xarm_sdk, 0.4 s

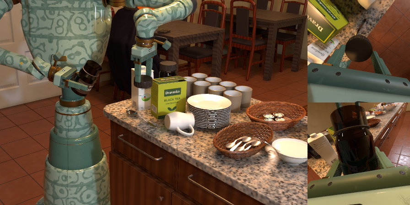R 354 173 1053, 12 97 -23, 99 -13 -1, 73. L 365 389 1100, -9 -4 -99, 90 -43 -7, 67. Camera 1774 534 1533, -93 -7 -36, -8 100 2
right.set_servo_cartesian([354.4, 172.9, 1053.2, -177.1, -76.6, 79.9])
right.set_gripper_position(561)
left.set_servo_cartesian([365.1, 388.6, 1099.7, -176.3, 4.4, 65.0])
left.set_gripper_position(521)

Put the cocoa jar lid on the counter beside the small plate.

right.set_servo_cartesian([344.0, 137.3, 1059.1, -176.9, -76.5, 77.8])
right.set_gripper_position(486)
left.set_servo_cartesian([327.7, 430.5, 1136.9, -175.6, 2.7, 83.2])
left.set_gripper_position(306)
